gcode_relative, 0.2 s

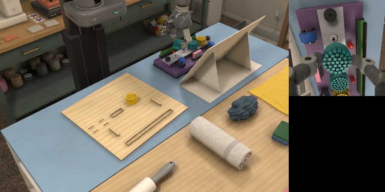R 482 264 995, -7 0 -100, -100 5 7, 47, tips 0 -37 176, 30 101 174, 0 34 178, -30 98 175. Base. Camera 1562 -632 1808, -65 41 -64, 56 83 -4

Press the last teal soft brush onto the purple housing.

G91 G1 X-1.8 Y31.3 Z-5.4 A0.2 B-0.3 C-0.5 S32.8
